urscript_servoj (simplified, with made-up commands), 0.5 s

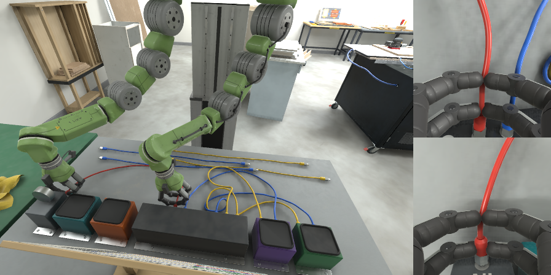R joints 35 25 21 41 146 107 21, 505 -498 33, -1 1 -100, 1 100 1, 0, tips 19 -8 130, 18 8 131, -18 11 129, -18 -13 130. L joints -39 34 0 55 130 119 90, 489 -82 33, 1 22 -98, -3 98 21, 0, tips 18 9 131, 18 -7 132, -18 -9 131, -18 8 132. Torso joints 811. Base. Camera 899 58 662, -79 -8 -61, -12 99 3
right: servoj([0.6132, 0.4447, 0.3638, 0.7190, 2.5429, 1.8675, 0.3752])
right: rq_move(255)
right: set_thumb([0.019, -0.008, 0.130])
right: set_index([0.018, 0.008, 0.131])
right: set_middle([-0.018, 0.011, 0.129])
right: set_ring([-0.018, -0.013, 0.130])
left: servoj([-0.6848, 0.5974, 0.0012, 0.9593, 2.2629, 2.0808, 1.5724])
left: rq_move(255)
left: set_thumb([0.018, 0.009, 0.131])
left: set_index([0.018, -0.007, 0.132])
left: set_middle([-0.018, -0.009, 0.131])
left: set_ring([-0.018, 0.008, 0.132])
set_torso([0.811])
set_base([0.000, 0.000, 0.0000])

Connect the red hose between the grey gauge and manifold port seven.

right: servoj([0.5964, 0.5337, 0.3005, 0.6549, 2.5677, 1.8138, 0.4175])
right: set_thumb([0.018, 0.008, 0.119])
right: set_index([0.018, -0.017, 0.111])
right: set_middle([-0.018, -0.011, 0.113])
right: set_ring([-0.018, 0.011, 0.113])
left: servoj([-0.6656, 0.6749, -0.0336, 0.8716, 2.3022, 2.0071, 1.6010])
left: set_thumb([0.018, -0.007, 0.119])
left: set_index([0.018, 0.017, 0.112])
left: set_middle([-0.018, 0.016, 0.112])
left: set_ring([-0.018, -0.017, 0.112])
set_base([0.000, 0.000, -0.0007])
